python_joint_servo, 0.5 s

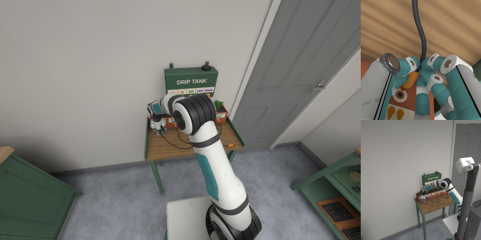R joints -24 36 90 -5 46 -36, 636 246 55, 15 0 -99, 44 90 7, 5, tips 0 -16 148, 14 -4 147, 4 3 148, -4 10 152, -23 -9 146. Torso joints 580. Base. Camera 24 177 732, 72 -10 -68, -14 -99 0
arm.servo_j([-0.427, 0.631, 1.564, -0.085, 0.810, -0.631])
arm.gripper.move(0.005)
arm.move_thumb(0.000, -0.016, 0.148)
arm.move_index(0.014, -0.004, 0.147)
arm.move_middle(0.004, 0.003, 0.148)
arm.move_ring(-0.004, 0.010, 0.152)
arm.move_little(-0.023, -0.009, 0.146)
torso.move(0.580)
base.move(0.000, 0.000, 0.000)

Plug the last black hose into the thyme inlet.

arm.servo_j([-0.413, 0.680, 1.475, -0.077, 0.858, -0.695])
arm.gripper.move(0.000)
arm.move_thumb(0.000, -0.008, 0.144)
arm.move_index(0.006, -0.002, 0.143)
arm.move_middle(-0.002, -0.002, 0.144)
arm.move_ring(0.003, -0.004, 0.144)
arm.move_little(-0.018, -0.006, 0.143)
